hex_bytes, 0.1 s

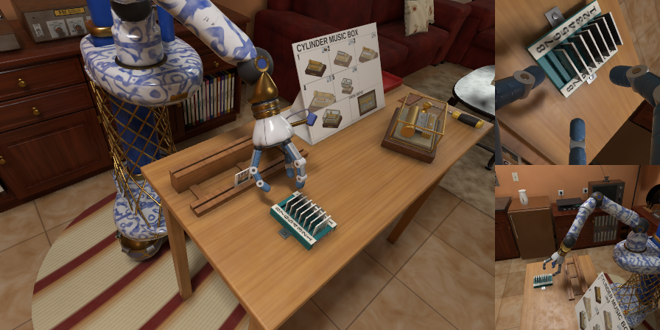R 116 461 460, 33 83 -44, -41 -29 -86, 71, tips 0 -44 147, 38 22 147, -37 22 147. Base. Camera 555, 5 67 74, 100 -7 0

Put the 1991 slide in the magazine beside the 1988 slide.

7237DB77A81381180F7F7800800800800800800800800800800800800
